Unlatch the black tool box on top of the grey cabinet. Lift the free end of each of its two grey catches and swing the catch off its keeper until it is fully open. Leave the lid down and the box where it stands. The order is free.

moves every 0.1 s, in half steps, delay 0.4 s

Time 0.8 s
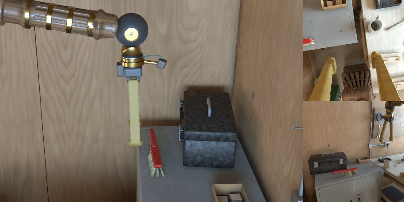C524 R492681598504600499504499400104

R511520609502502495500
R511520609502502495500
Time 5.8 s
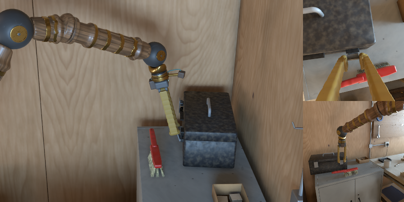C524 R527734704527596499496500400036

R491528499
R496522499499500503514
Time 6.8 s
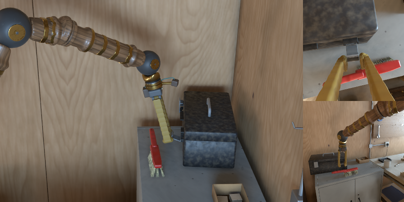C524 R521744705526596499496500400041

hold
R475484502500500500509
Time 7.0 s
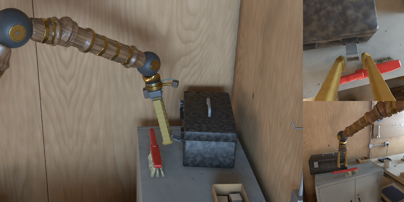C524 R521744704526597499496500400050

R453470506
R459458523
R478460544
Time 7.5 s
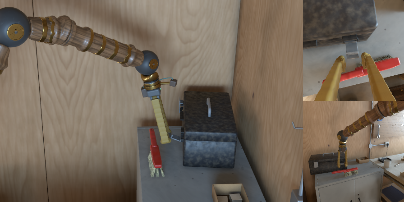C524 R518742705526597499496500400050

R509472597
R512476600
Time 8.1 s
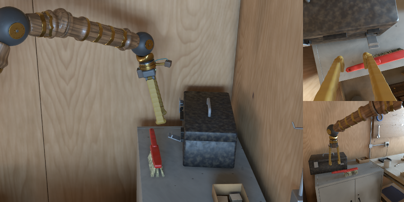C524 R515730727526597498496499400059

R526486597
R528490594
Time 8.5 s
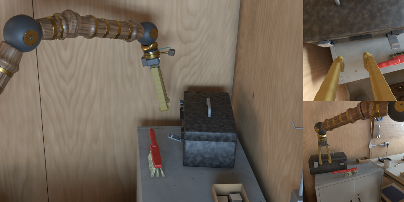C524 R519727749525597498496499400059

R516500528
hold
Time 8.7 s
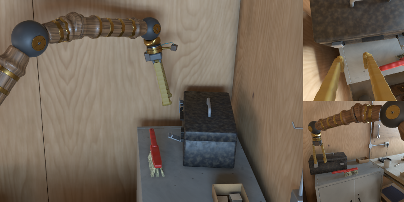C524 R521725760525597498496499400059

hold
hold
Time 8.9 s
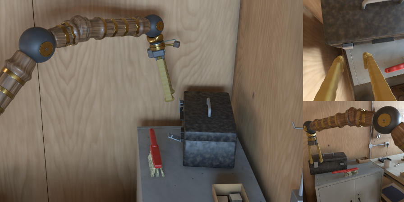C524 R524724767525597498496499400059

R522520496
R541538496502500499489
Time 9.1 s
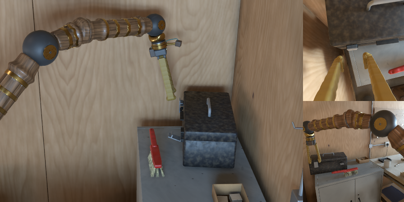C524 R526725769525597498496499400059

R539542497
R525524498
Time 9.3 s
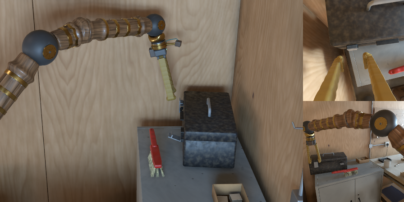C524 R526725769526597499496500400059

R512514498
hold
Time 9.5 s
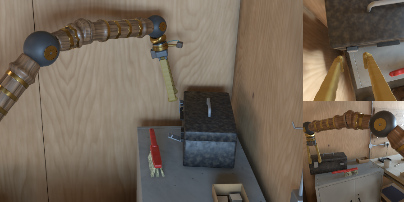C524 R529728769526597499496500400059

hold
R500498500500500500460
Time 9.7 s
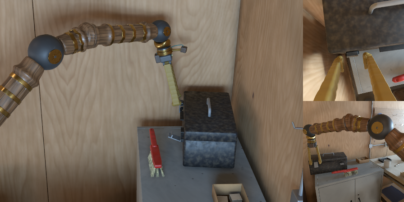C524 R533732769526597499496500400059

R500500500500500500460
R500500500500500500460
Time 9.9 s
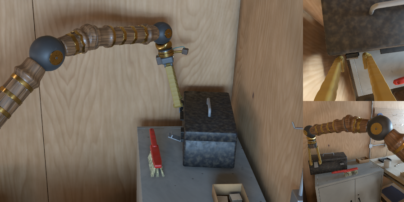C524 R534733769526597499496500400053

R499498498500500500463
hold
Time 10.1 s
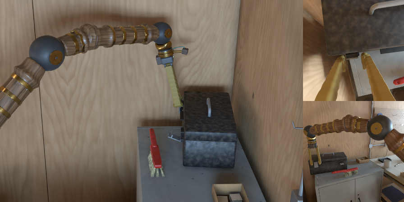C524 R534733769526597499496500400047

hold
hold
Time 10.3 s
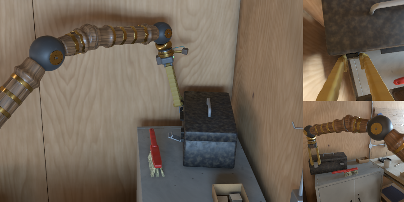C524 R534733769526597499496501400036

hold
R500504500
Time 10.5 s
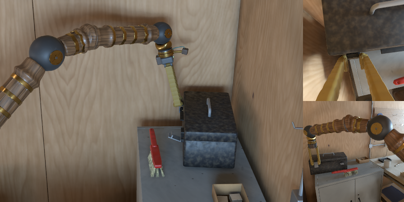C524 R533733769526597499496501400035

R498508501
R496510499
R490512502
R484516502
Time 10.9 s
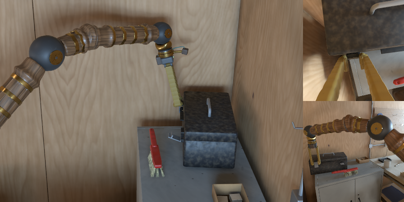C524 R533733769526597499496500400035

R479518501
R477522502499500503500
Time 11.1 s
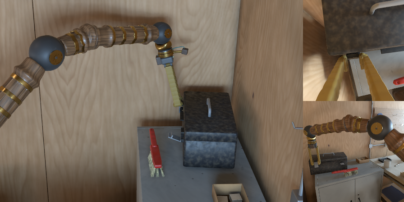C524 R533733769526597499496501400035

R475526502
R477530502
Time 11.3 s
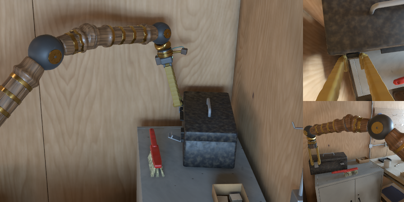C524 R533733769527596499496501400035

R479532501
R484534502
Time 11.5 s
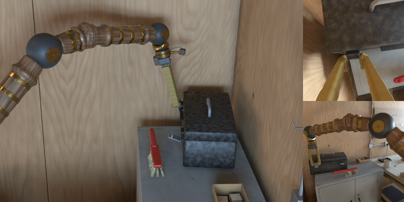C524 R531734769527596500496501400035

R487534500
R491530499
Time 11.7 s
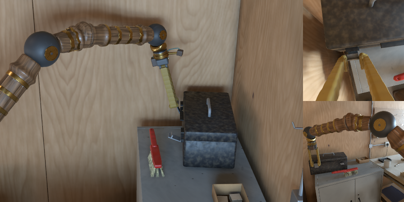C524 R528735769527596499496500400036

R494524500499500503514
hold
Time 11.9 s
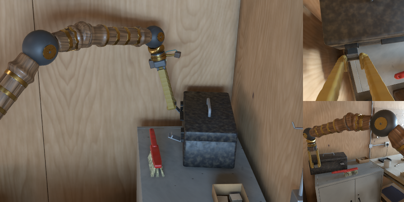C524 R526738769527596499496500400036

hold
hold
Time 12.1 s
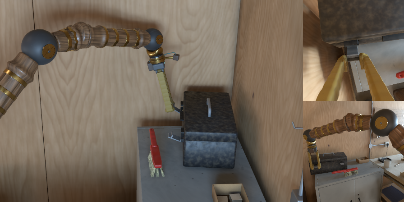C524 R525741769527596499496500400036

hold
hold
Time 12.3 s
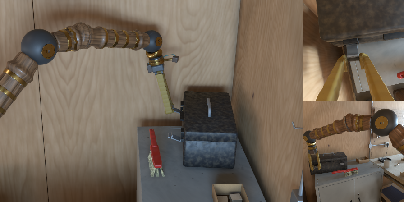C524 R524742769527596499496500400035

hold
R500500500
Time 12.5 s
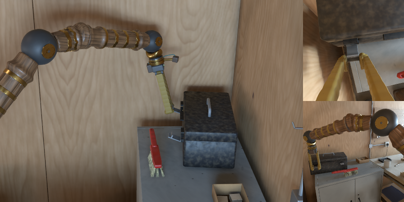C524 R524742769526596499496500400036

hold
hold
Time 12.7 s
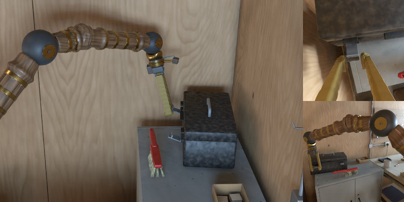C524 R524744769526597499496500400049

hold
R475484501500500500527
R449468501
R441444502
